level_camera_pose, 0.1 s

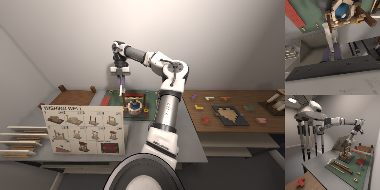R -132 386 473, -1 90 -43, 100 0 -2, 9. Base. Camera 641, 0 70 72, 100 0 0
R467596368499590457600500498009 B500500500

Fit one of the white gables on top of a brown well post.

R467597368499590457600500497000
